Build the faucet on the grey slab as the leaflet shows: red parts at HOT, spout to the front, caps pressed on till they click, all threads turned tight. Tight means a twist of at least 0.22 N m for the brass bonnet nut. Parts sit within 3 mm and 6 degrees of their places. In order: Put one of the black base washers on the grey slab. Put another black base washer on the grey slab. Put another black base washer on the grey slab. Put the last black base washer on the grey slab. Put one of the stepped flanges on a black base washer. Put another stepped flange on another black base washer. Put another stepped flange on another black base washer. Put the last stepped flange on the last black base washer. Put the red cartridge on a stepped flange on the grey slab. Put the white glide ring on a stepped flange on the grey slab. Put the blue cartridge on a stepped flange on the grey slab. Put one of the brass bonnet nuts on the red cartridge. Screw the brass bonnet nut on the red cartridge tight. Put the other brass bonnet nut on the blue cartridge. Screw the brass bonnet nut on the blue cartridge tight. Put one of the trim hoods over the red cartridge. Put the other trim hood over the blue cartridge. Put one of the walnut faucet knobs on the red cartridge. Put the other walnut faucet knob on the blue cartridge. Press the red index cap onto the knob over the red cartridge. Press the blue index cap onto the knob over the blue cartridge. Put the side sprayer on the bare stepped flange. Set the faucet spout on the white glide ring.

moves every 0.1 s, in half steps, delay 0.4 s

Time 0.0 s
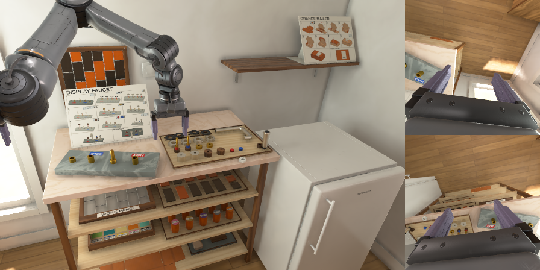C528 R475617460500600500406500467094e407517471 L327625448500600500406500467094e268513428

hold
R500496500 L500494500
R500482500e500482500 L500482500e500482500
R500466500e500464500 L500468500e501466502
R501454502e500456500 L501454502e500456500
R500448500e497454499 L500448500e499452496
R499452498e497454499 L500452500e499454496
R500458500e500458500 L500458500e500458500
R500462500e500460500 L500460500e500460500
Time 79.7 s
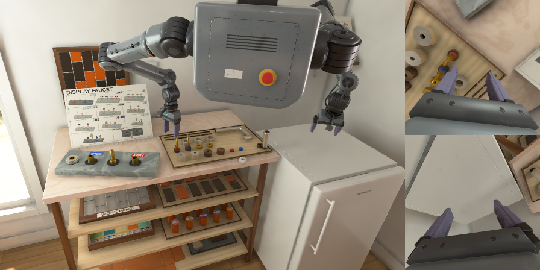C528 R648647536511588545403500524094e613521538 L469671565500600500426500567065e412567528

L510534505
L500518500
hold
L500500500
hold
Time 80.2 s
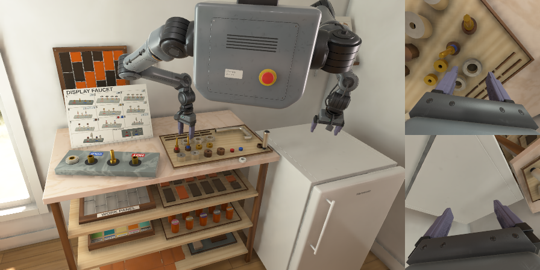C528 R648647536511588545403500524094e613521538 L485678572500600500424500565065e427579539

L500506500
L501522502
L501532502
L500534500
L499526498
L499512498
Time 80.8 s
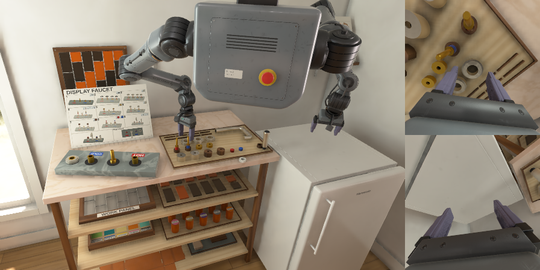C528 R648647536511589545403500524094e614521538 L485681572500600500424500565065e427580538

hold
hold
L500500500500500500460
L500502500500500500460
L500502500500500500460
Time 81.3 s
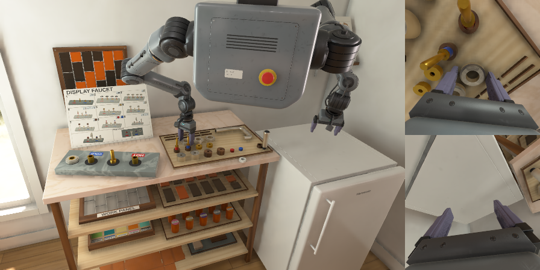C528 R648647535511589545403500524094e614521538 L485688572500600500424500565065e429583538

hold
L500500500500500500490
L500500500500500500490
L500500500500500500490
hold
hold
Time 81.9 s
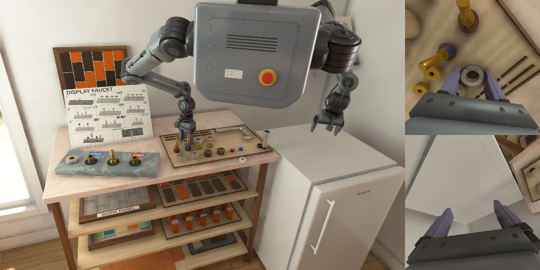C528 R648647536511589545403500524094e614521538 L485688572500600500424500565053e430584538

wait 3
L497476499
L490448495500502500500
L473428488500504500500
L456422477500506500500
L435436463500508500500e436436467
L419458454498506501500
L409478451497506499500
L409490449499508498500
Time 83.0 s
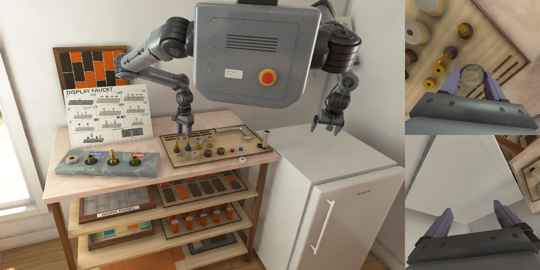C528 R648647536511588545403500524094e614521538 L481676570500600501426500567053e424578537

L407496449500508500500
L407496449500506500500
L407496449500506500500
L407498449500506500500
L407496449500506500500
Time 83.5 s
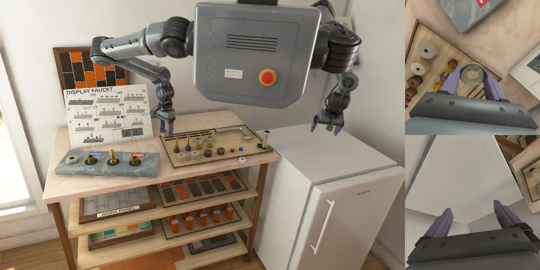C528 R648647536511589545403500524094e614521538 L458668557500600500431500572053e407561523

L407496449500506500500
L407496449500508500500
L407496449500508500500
L407496449500506500500
L406496448500506500500
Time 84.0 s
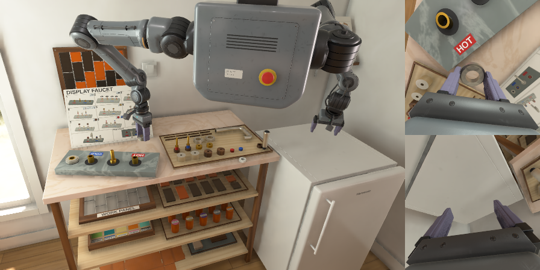C528 R648647536511589545403500524094e614521538 L431667543500600500435500576053e398541509

L406498448500506500500e500468477
L407498449500506500500
L415500455500506500500
L427504459501506502500
L456518475
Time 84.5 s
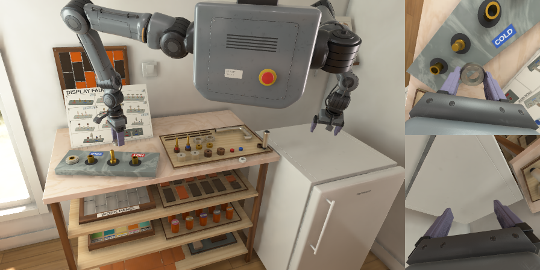C528 R648647536511588545403500524094e614521538 L405666528500600500441500580053e397527502

L482528489
L495522498
hold
hold
hold
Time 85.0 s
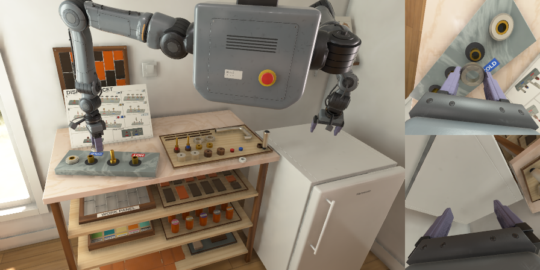C528 R648647535511589545403500524094e613521538 L387668518500600500444500583053e397525500

L492500494493500511500
L481500487484500522500
L478500484481500525500
L476502485481500525500
L481510487483500525500
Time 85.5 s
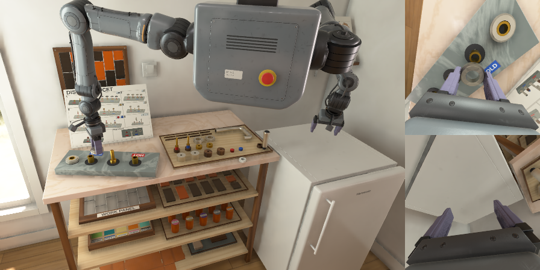C528 R648647536511589545403500524094e613521538 L386670518498600499444500583053e397527501

L489514493486500522500
L497510497492500513500
hold
L498500501
hold
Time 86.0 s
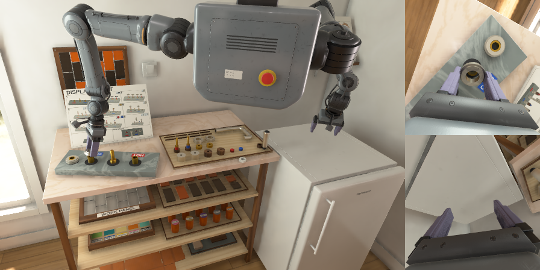C528 R648647536511589545403500524094e613521538 L380672514475595483444500583053e397532504

hold
L500502500
L498506501
L498508501
L500508500
L499506498501500497500
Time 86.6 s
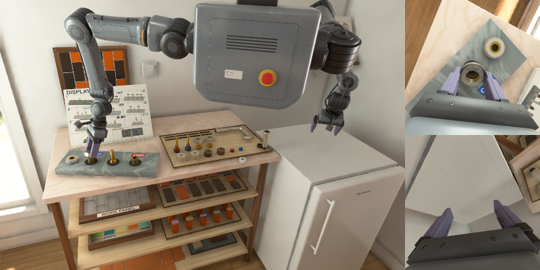C528 R648647536511588545403500524094e613521538 L380673514472594481444500583053e397535505

L497504497504500492500
L495502498509500484500
L497502499516500478500
L497502499519500475500
L498504501519500475500
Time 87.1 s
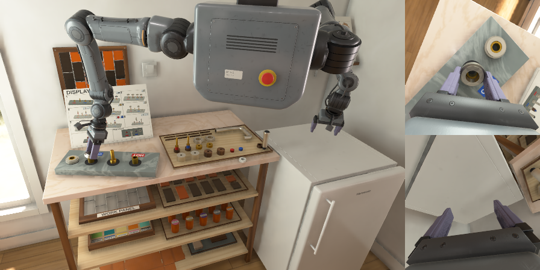C528 R648647536511588545403500524094e613521538 L380675514473594482444500583053e397537505

L500506500516500478500
L500506500511500483490
L500508500506500492490
L500510500501500497490
L501512502
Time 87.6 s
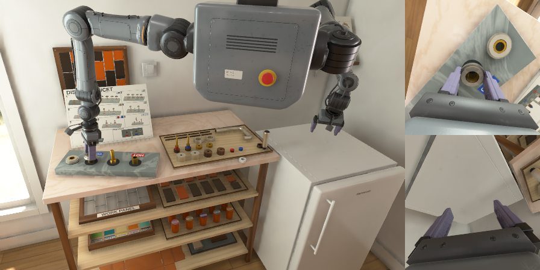C528 R648647536511589545403500524094e613521538 L379676513492600495444500583051e397533504

L500510500
L500510500
L500510500
L500508500
L500506500
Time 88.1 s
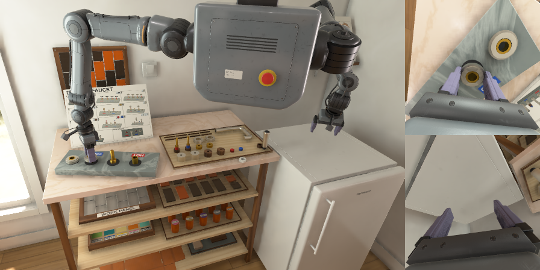C528 R648647536511589545403500524094e613521538 L379679514500600500444500583051e397536504

L500506500
L500506500
hold
hold
L502506499
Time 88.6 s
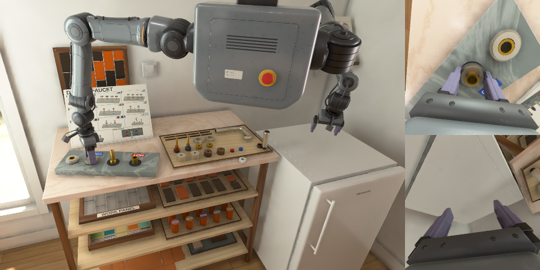C528 R648647536511589545403500524094e613521538 L379681514500600500444500583051e397538504

L502508499
L502510499
hold
L502512499
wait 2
L502506499
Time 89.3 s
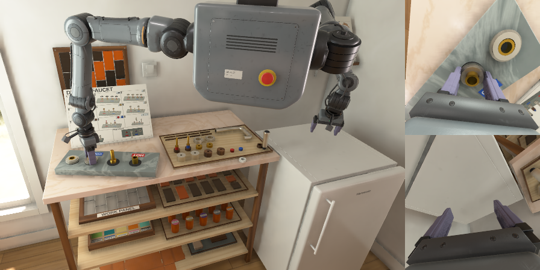C528 R648647536511588545403500524094e613521538 L379682514500600500444500583051e397538505

L502502499500500500514
hold
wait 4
L500494500
L500474500
L504452505
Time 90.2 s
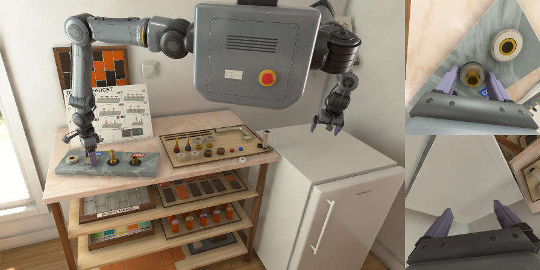C528 R648647536511589545403500524094e613521538 L379682513500600500444500583065e397538505

L527454524500504500500
L556468546500506500500
L576486563500506500500
L582496567500506500500
L585500568
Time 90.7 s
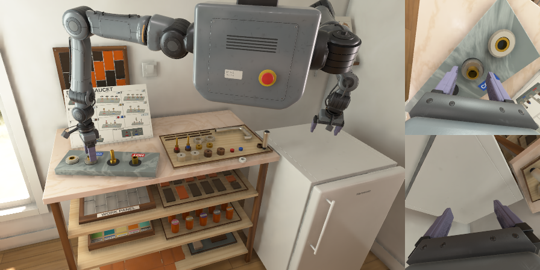C528 R648647536511589545403500524094e613521538 L380676514500600500444500583065e397533503

L585500568499504498500
L585500568499506498500
L586500566500506500500
L589502563500506500500
L593502561500506500500
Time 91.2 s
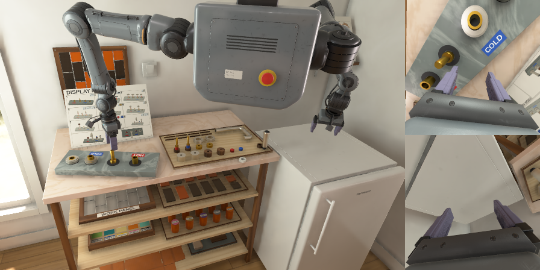C528 R648647536511589545403500524094e613521538 L402672532500600500449500586065e397531504

L593500557500506500500
L593500555500506500500
L595500550500504500500
L598500547500504500500e529556549
L600502544500506500500e537558553
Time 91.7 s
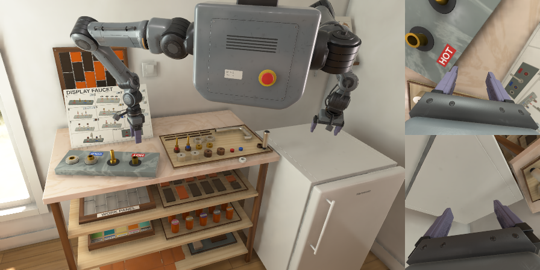C528 R648647536511588545403500524094e613521538 L427672550500600500454500589065e398543510

L599500542500506500500
L600502533498506501500
L605500534500506500500
L605500534500506500500
L603500530500506500500
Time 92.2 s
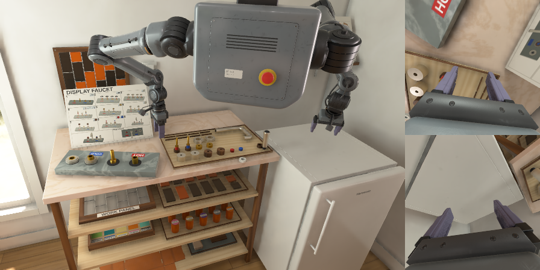C528 R648647536511588545403500524094e613521538 L454672563500600500459500591065e406559522

L603502530500504500500
L601504531500504500500
L589514527500506500500
L573526522
L542536513e544518519
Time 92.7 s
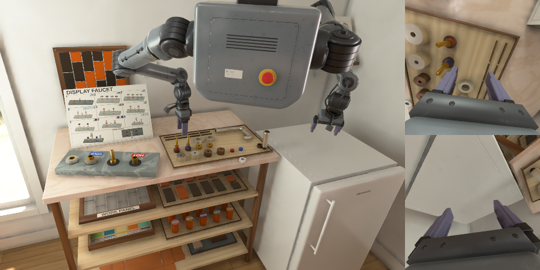C528 R648647536511588545403500524094e613521538 L480672571500600500463500593065e422575536

L515540506
L500526500
hold
L500500500502502499500
hold
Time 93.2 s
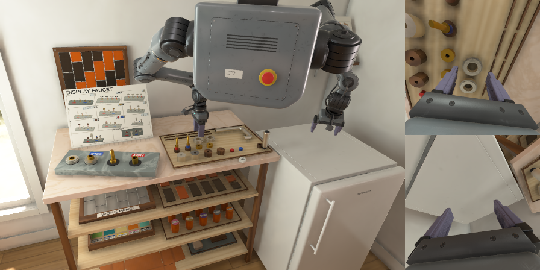C528 R648646536511588545403500524094e613521538 L502678578500600499466501594065e440584546

hold
L499516498
L499532498
L499536498
L501530502
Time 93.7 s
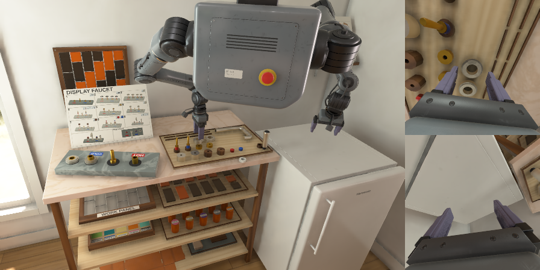C528 R648647536511589545403500524094e614521538 L502680578500600500467500594065e441585546

L501516502
L500504500
hold
L500500500500500500460
L500502500500500500460
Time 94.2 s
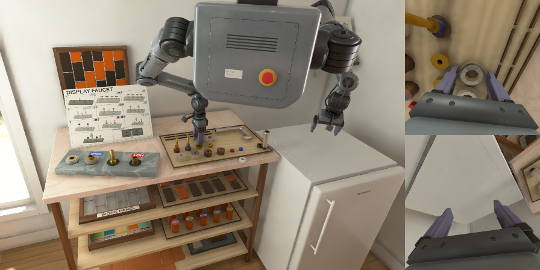C528 R648647536511589545403500524094e614521538 L502688578500600500467500594065e443587545

L500502500500500500460
L499500498500500500460
L500500500500500500490
L500500500500500500490
L500500500500500500490
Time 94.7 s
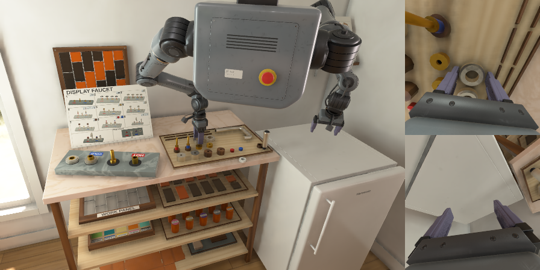C528 R648647536511588545403500524094e614521538 L502688578500600500467500594055e443588545

L500500500
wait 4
L497478499500498500500
L494452496500496500500
L485430488500494500500
L473420477498492501500e456456502
L458426464498492501500e444442498
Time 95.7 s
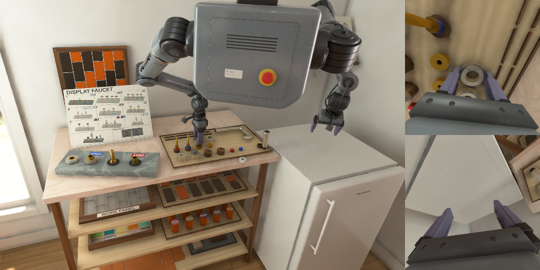C528 R648647536511589545403500524094e614521538 L502688578500600500467500594055e443588545

L443440452500490500500e434436487
L433462440498490501500e430446469
L429480435498490501500e431460454
L429490433500490500500e433462445
L426496432500490500500e434460438
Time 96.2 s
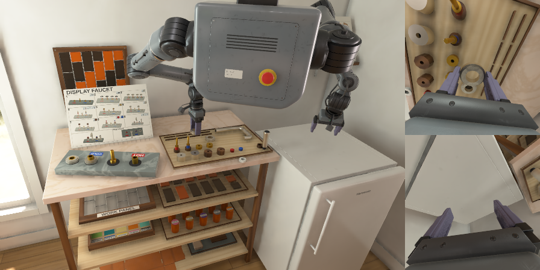C528 R648647536511588545403500524094e614521538 L496670573500600500462500592055e432578545

L424496433500490500500e439456432
L427496434500490500500
L427496434499490498500
L427496434499490498500
L426496432498490501500
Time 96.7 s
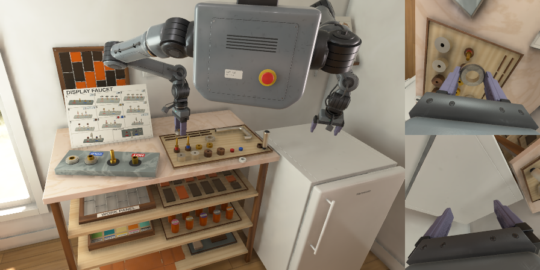C528 R648647536511589545403500524094e614521538 L476664555500600500452500588055e413565531

L427496434500490500500
L427498434500490500500
L427500434500490500500
L436510444500492500500
L449522456500494500500
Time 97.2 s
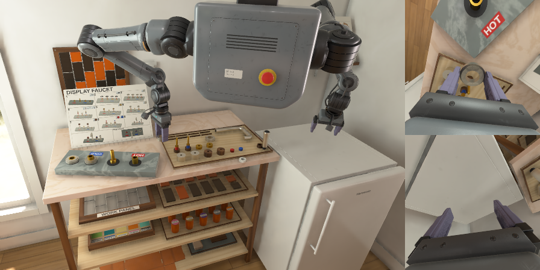C528 R648647536511589545403500524094e614521538 L455663536500600500444500583055e400548513

L470532474500496500500
L490534489
L499522498
hold
hold
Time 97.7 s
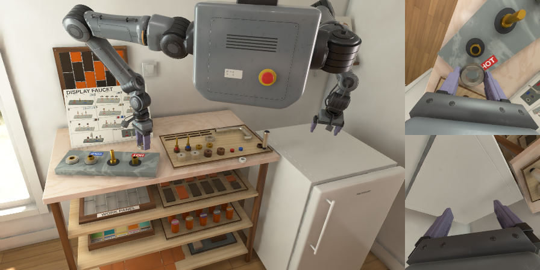C528 R648647535511589545403500524094e614521538 L437666520500600500437500578055e397533503

hold
L491500492491500510500
L482500483482500521500
L478500484479500526500
L478502484481500525500
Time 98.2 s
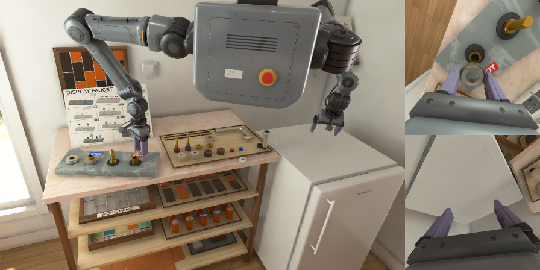C528 R648647536511589545403500524094e614521538 L436670519500600500437500578055e397536505

L483510489482500523500
L489516493484500520500
L496510499490500514500
hold
L497500499
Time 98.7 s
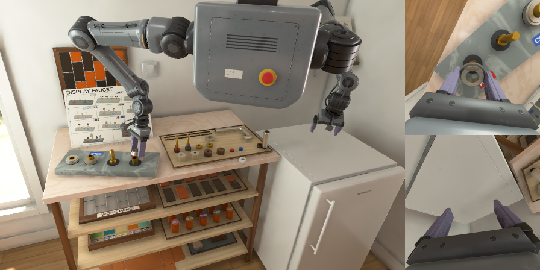C528 R648647536511588545403500524094e614521538 L431671515483598486437500577055e398544509

hold
hold
L500502500
L499506498
L499508498
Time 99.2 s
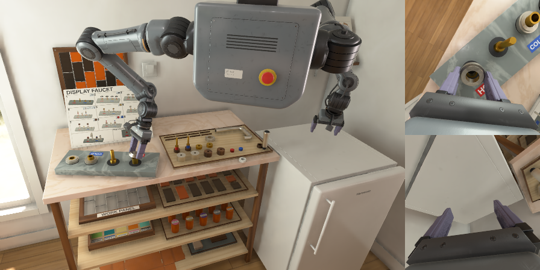C528 R648647536511589545403500524094e614521538 L430673514473594479437500577055e401552513

L502508499
L499506498501500497500
L497504497506500492500
L495502498512500485500
L497502497518500479500
